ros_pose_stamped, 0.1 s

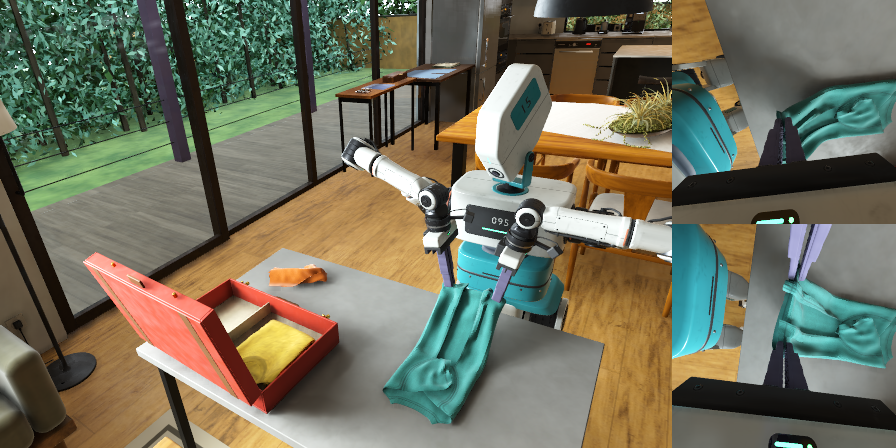R 305 -85 928, 0 21 -98, 100 0 0, 4. L 309 53 929, 0 -20 -98, 100 -1 0, 6. Base. Camera 1353 290 1672, -73 -52 -45, -55 83 -7
right_pose: {position: {x: 0.3049, y: -0.0852, z: 0.9283}, orientation: {x: -0.704, y: -0.703, z: -0.073, w: 0.074}}
right_gripper: {position: 0.0043}
left_pose: {position: {x: 0.3089, y: 0.0535, z: 0.9288}, orientation: {x: 0.705, y: 0.702, z: -0.073, w: 0.071}}
left_gripper: {position: 0.0062}
base: {forward: 0.0000, left: 0.0000, turn_left: 0.000}

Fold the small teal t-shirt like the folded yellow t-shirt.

right_pose: {position: {x: 0.3159, y: -0.0858, z: 0.9483}, orientation: {x: -0.704, y: -0.703, z: -0.072, w: 0.075}}
right_gripper: {position: 0.0044}
left_pose: {position: {x: 0.3200, y: 0.0529, z: 0.9488}, orientation: {x: 0.705, y: 0.702, z: -0.073, w: 0.071}}
left_gripper: {position: 0.0046}
